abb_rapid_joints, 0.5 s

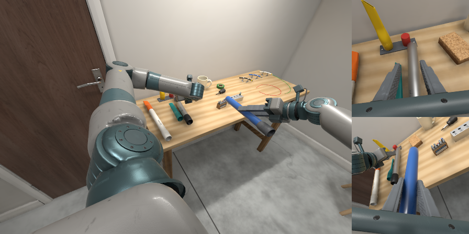R joints 87 -15 -96 49 142 -45 165, 606 406 988, -20 84 -51, 73 -22 -65, 31. L joints 62 87 -79 111 34 -95 -66, 453 758 895, 8 77 -63, 99 -10 0, 46. Torso joints 660. Camera 93 80 1395, 34 68 -65, 90 -44 0
T_ROB_R: MoveAbsJ [87.5,-14.7,-95.6,48.9,142.4,-45.0,164.9], vmax, fine, tool0;
T_ROB_R: g_MoveTo 31.2;
T_ROB_L: MoveAbsJ [62.0,86.6,-79.2,111.3,34.5,-95.1,-65.8], vmax, fine, tool0;
T_ROB_L: g_MoveTo 46.2;
Set_torso [660.3];

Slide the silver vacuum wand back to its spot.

T_ROB_R: MoveAbsJ [87.2,-15.0,-94.9,46.6,141.9,-46.8,162.3], vmax, fine, tool0;
T_ROB_R: g_MoveTo 0.3;
T_ROB_L: MoveAbsJ [60.9,87.9,-79.4,108.0,32.4,-88.6,-69.2], vmax, fine, tool0;
